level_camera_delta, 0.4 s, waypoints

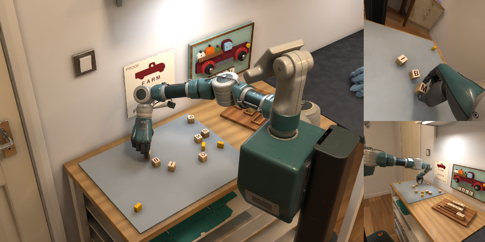R -130 1174 1368, 0 100 0, -8 0 -100, 11, tips 15 27 124, 15 62 126, 6 44 71, -10 40 63, -21 39 56. Base. Camera 1220, 0 60 80, 100 0 0

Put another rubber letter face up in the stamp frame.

R535456523501517500489t501515496i502486496m500500496r500500496l500500497 B500499500
